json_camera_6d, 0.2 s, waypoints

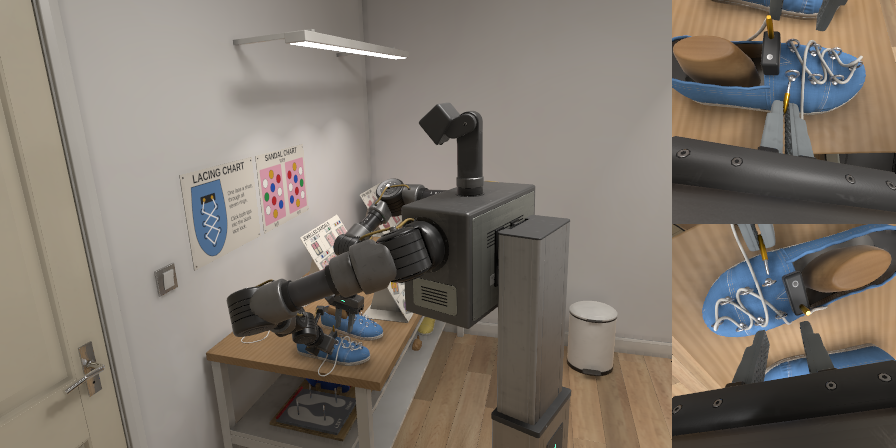R 28 347 1643, -7 94 32, -85 -23 48, 36. L -25 406 1575, 33 50 80, 83 25 -50, 5. Base. Camera 852, -7 -96 -25
{"right": {"position": [0.028, 0.347, 1.643], "rotation": [-0.528, 0.237, -0.816, -0.846, -0.231, 0.480], "gripper": 0.036}, "left": {"position": [-0.025, 0.406, 1.575], "rotation": [0.447, -0.831, 0.332, 0.830, 0.246, -0.501], "gripper": 0.005}, "base": [0.000, 0.000, 0.000]}

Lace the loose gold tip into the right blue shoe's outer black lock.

{"right": {"position": [0.027, 0.346, 1.641], "rotation": [-0.523, 0.231, -0.820, -0.849, -0.231, 0.476], "gripper": 0.036}, "left": {"position": [-0.026, 0.406, 1.573], "rotation": [0.446, -0.832, 0.331, 0.831, 0.247, -0.499], "gripper": 0.000}, "base": [0.000, 0.000, 0.000]}
